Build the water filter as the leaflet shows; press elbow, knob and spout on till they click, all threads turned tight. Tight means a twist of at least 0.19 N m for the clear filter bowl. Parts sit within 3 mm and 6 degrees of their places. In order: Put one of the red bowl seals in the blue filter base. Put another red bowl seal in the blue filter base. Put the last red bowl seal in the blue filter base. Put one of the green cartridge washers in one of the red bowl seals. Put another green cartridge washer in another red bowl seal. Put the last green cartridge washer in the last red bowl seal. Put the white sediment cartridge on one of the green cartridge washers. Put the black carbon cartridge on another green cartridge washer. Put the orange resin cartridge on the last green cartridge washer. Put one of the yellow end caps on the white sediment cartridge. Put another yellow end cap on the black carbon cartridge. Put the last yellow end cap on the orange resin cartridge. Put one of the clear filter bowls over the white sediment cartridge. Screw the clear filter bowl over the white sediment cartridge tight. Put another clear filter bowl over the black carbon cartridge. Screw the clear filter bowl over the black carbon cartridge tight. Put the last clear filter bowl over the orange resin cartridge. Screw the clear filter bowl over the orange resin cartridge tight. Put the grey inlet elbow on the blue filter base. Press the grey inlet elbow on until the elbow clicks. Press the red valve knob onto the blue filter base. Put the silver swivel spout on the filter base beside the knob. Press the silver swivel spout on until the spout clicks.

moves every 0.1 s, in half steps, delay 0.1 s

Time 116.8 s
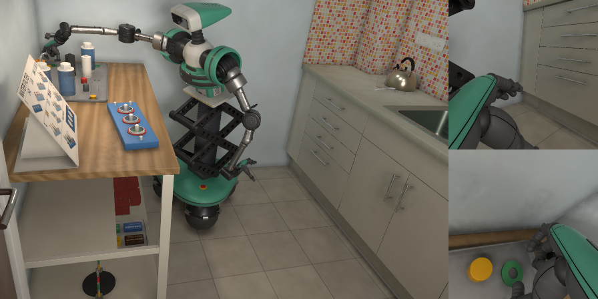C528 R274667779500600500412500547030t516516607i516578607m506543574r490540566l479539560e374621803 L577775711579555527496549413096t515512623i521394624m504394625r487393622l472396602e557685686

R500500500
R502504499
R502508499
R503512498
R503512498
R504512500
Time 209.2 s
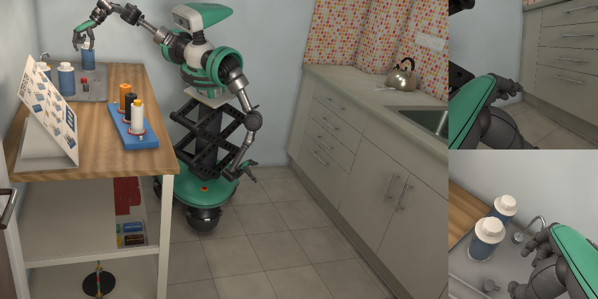C528 R347621695504599487405500468026t515518624i515575625m506544574r490541566l478539559e382592792 L579775708579555527497548413096t515512623i521394624m504394625r487393622l472396602e559685685

B496490500
hold
hold
hold
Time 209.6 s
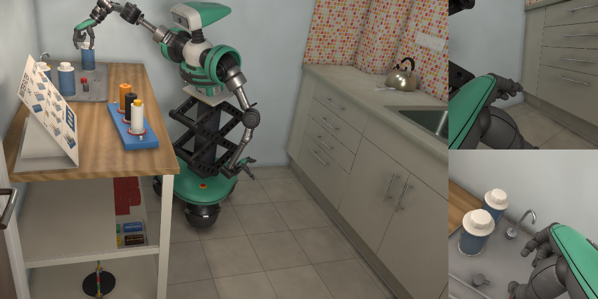C528 R345621702504599487405500468026t515518624i515575625m506544574r490541566l478539559e380592798 L577775715579555527497548413096t515512623i521394624m504394625r487393622l472396602e557685690

hold
hold
hold
hold
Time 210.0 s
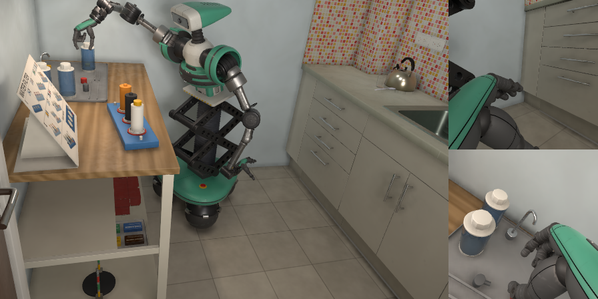C528 R345621702504599487405500468026t515518624i515575625m506544574r490541566l478539559e380591798 L577775715579555527497548413096t515512623i521394624m504394625r487393622l472396602e557685690

R488516511498508501500
R475534525498516501500
R456560543496526500500
R444574552495532503500
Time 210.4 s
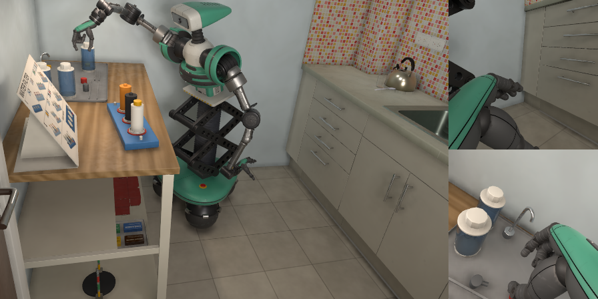C528 R343624704503599487404499473026t515518624i515575625m506544574r490541566l478539559e380593799 L577775715579555527497549413096t515512623i521394624m504394625r487393622l472396602e557685690

R437584559495538503500e493534536
R435580560495538503500e495530532
R431572562494538501500e497526527
R429566565495540503500
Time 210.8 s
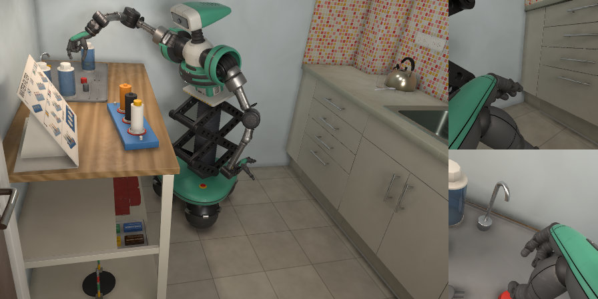C528 R330640715498599483400497497026t515518624i515575625m506544574r490541566l478539559e378600806 L577775715579555527497549413096t515512623i521394624m504394625r487393622l472396602e557685690

R429552565493542504500
R434540562493540504500
R439528559495540503500
R440520557495540503500e497508499
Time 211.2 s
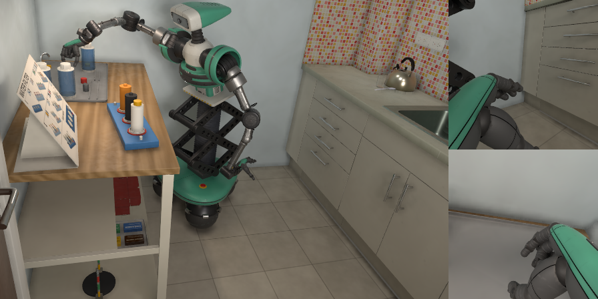C528 R318650726492598480402496521026t515518624i515575625m506544574r490541566l478539559e377605810 L577775715579555527497549413096t515512623i521394624m504394625r487393622l472396602e557685690

R439512555495540503500e498504497
R437506559493540504500e496504493
R437504559495540503500e496504489
R435500560495540503500e496500484
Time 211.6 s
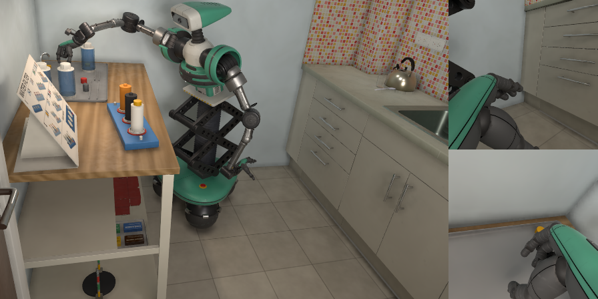C528 R304654739484597480414496551026t515518624i515575625m506544574r490541566l478539559e377607810 L577775715579555527497549413096t515512623i521394624m504394625r487393622l472396602e557685690

R435500560495540503500e493498476
R435498560493542504500
R435500560493542504500
R436498557493540504500
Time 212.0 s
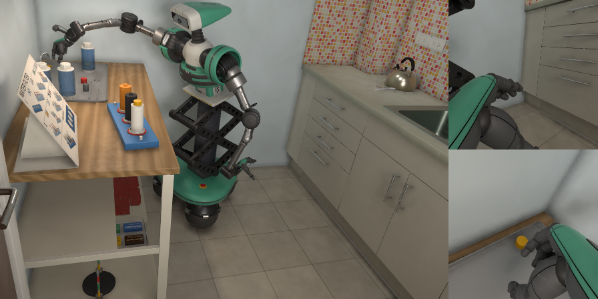C528 R291655751477595482432497573026t515518624i515575625m506544574r490541566l478539559e375607806 L577775715579555527497549413096t515512623i521394624m504394625r487393622l472396602e557685690

R436502557495540503500
R441506554495538503500
R457520538497526502500
R478532522499514503500
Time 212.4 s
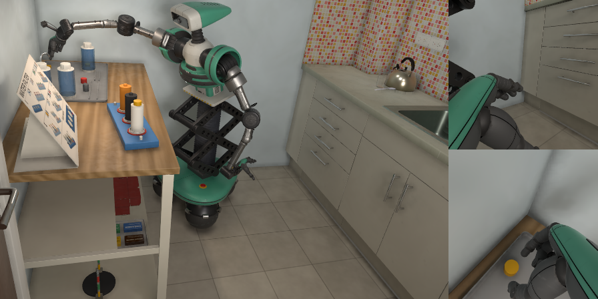C528 R278655763470594485454500589026t515518624i515575625m506544574r490541566l478539559e373609797 L577775715579555527497549413096t515512623i521394624m504394625r487393622l472396602e557685690

R492526509
hold
hold
hold
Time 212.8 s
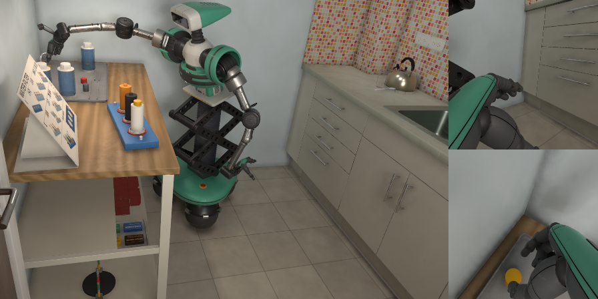C528 R274660766469594487460500592026t515518624i515575625m506544574r490541566l478539559e373612794 L577775715579555527497549413096t515512623i521394624m504394625r487393622l472396602e557685690

hold
R501514497
R500530496499500498500t500503500i500498500
R500548496t500505500i500496500e499512494
R500554496i500496500e500514496
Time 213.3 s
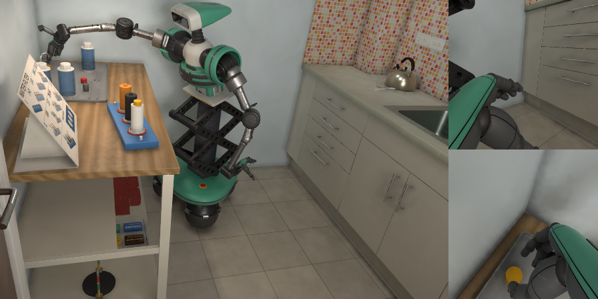C528 R275661766468594487460499592026t515518624i515575625m506544574r490541566l478539559e372613794 L577775715579555527497548413096t515512623i521394624m504394625r487393622l472396602e557685690

R501538497t500504500i500496500e498512497
Rt500504500i500496500e500506500
Ri500496500
Rt500504500i500496500
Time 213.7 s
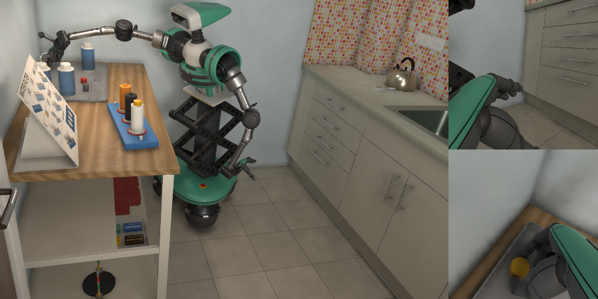C528 R274670765469594486460500592018t515524624i515571625m506544574r490541566l478539559e372615793 L577775715579555527497549413096t515512623i521394624m504394625r487393622l472396602e557685690

Rt500504500i500496500
Rt500500499i500499500
Rt500504499i501495499m500500499r500500499
Rt500508498i501491498m500500497r500500497l501500498
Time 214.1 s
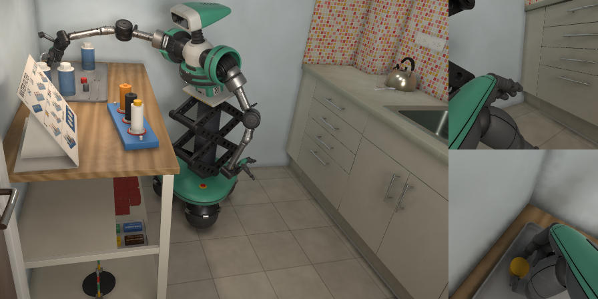C528 R275670765469594486460500592015t515526624i515568626m506544574r490541566l478539559e372615793 L577775715579555527497549413096t515512623i521394624m504394625r487393622l472396602e558685690

Rt501511498i502489497
R502488499m500500497r500500497l501501497
R506468494498498501500t501511498m500500497r500500497
R516444484498492501500i500490498m500500497l501500498
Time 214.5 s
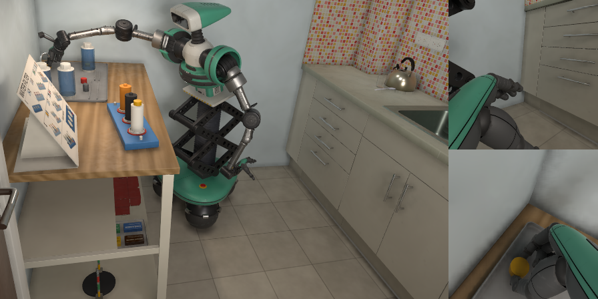C528 R275670765469594486460500592013t515527624i516566625m506544572r490541563l479539557e372615793 L577775715579555527497549413096t515512623i521394624m504394625r487393622l472396602e558685690

R532426468500484500500m500500497r500500497l500500498
R544418457500478500500m500500497l500500498e510460531
R549414449500476500500e512460525
R549416449500476500500m500500497r500501497l500501498e515460522
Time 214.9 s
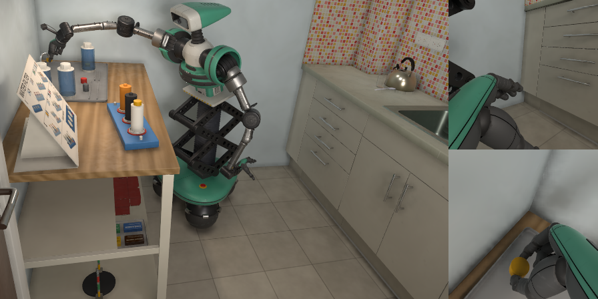C528 R280656759470594483451500587012t515528624i515567625m507544567r490541560l479540554e374609798 L577775715579554527497549413096t515512623i521394624m504394625r487393622l472396602e557685690

R551424448502476499500
R553422443500476500500
R557430438500476500500m500501498r499501498l500501498
R562442435500474500500
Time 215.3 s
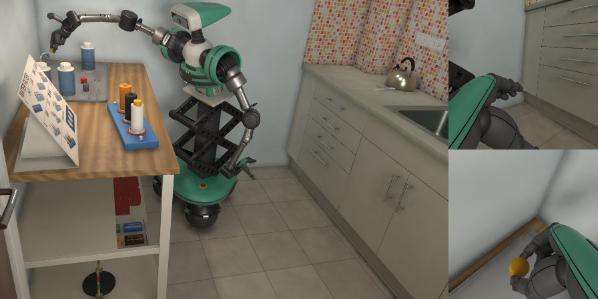C528 R290640748473594478437500578012t515528624i515567625m507544565r491541557l479541552e376602802 L577775715579555527497549413096t515512623i521394624m504394625r487393622l472396602e557685690

R565454431500468500500
R565466429500466500500e508480502
R568476425501464497500
R571484423501462497500
